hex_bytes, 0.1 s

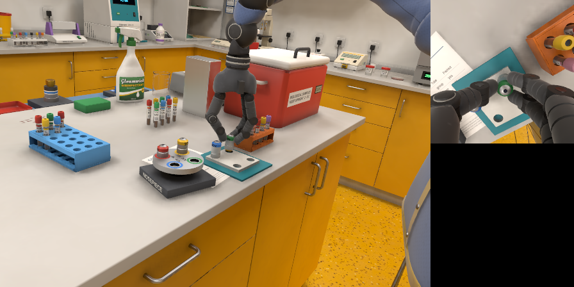R 70 319 905, 1 100 0, 97 0 26, 12, tips 0 -17 176, 15 16 178, -15 19 178. Base. Camera 380, 4 36 93, 99 -10 0

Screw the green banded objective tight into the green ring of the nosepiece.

7D07D96F280480268EFF38008008008007F37F8800800800800800800
